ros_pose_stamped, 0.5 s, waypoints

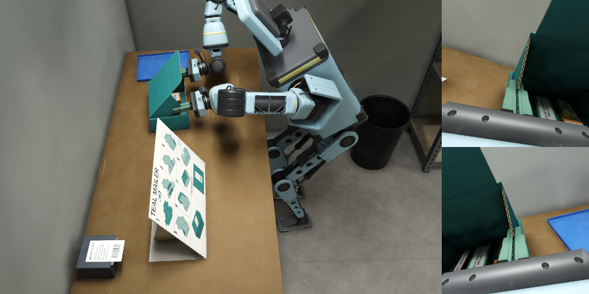R 581 -147 112, 99 -2 -14, -3 -100 -3, 2. L 582 84 109, 99 2 -15, 2 -100 3, 2. Base. Camera 525 1439 1323, -6 -68 -74, -99 13 -4
right_pose: {position: {x: 0.5809, y: -0.1467, z: 0.1122}, orientation: {x: -0.754, y: 0.019, z: -0.656, w: 0.001}}
right_gripper: {position: 0.0019}
left_pose: {position: {x: 0.5823, y: 0.0835, z: 0.1091}, orientation: {x: 0.757, y: 0.018, z: 0.654, w: 0.002}}
left_gripper: {position: 0.0019}
base: {forward: 0.0000, left: 0.0000, turn_left: 0.000}

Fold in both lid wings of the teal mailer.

right_pose: {position: {x: 0.5777, y: -0.1478, z: 0.1107}, orientation: {x: -0.762, y: 0.018, z: -0.647, w: 0.001}}
right_gripper: {position: 0.0238}
left_pose: {position: {x: 0.5815, y: 0.0845, z: 0.1036}, orientation: {x: 0.763, y: 0.021, z: 0.646, w: 0.005}}
left_gripper: {position: 0.0004}
base: {forward: 0.0000, left: -0.0001, turn_left: 0.000}
